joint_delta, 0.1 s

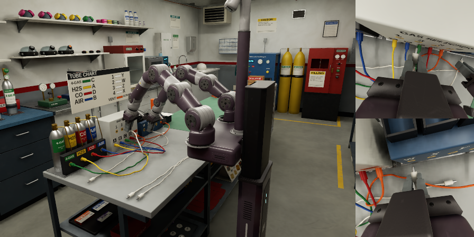R joints 1 54 5 84 1 14 -2, 627 -203 64, 40 -1 -92, -1 -100 0, 15. L joints -18 53 -3 81 -6 26 24, 626 19 136, 40 -8 -91, 1 -100 9, 14. Torso joints 755. Base. Camera -385 1137 623, 49 -83 -28, -86 -50 -2

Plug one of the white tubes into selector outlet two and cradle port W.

R500505500495516494478485 L499504501496492492503486 B500500500
